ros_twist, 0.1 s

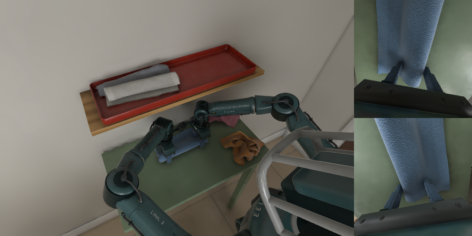R 538 -29 18, 0 0 -100, 100 0 0, 56. L 531 147 17, 0 1 -100, -100 1 0, 55. Base. Camera 53 316 836, 60 -29 -75, -44 -90 -1

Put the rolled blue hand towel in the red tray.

right_twist: {linear: {x: 0.000, y: 0.000, z: 0.005}, angular: {x: 0.00, y: 0.00, z: 0.00}}
right_gripper: {position: 0.053}
left_twist: {linear: {x: 0.000, y: 0.000, z: 0.000}, angular: {x: 0.00, y: 0.00, z: 0.00}}
left_gripper: {position: 0.054}
cmd_vel: {linear: {x: 0.000, y: 0.000}, angular: {z: 0.00}}
